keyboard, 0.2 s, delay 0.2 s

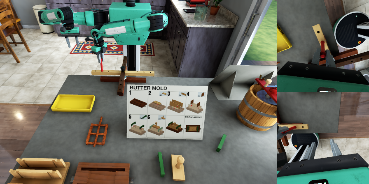R -439 503 1064, 0 100 0, -99 0 -15, 46. L -257 604 1041, -1 100 0, 53 1 85, 18. Base. Camera 787, 1 65 76, 100 -2 0

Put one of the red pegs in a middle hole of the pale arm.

L> a1 z19
